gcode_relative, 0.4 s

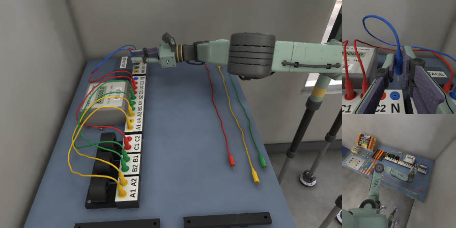R 724 -462 134, 88 -46 -9, -45 -88 12, 12. Base. Camera 924 365 617, -27 -69 -68, -91 41 -6

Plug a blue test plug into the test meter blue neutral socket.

G91 G1 X0.6 Y-3.4 Z-32.8 A4.2 B-2.8 C3.7 S0.0
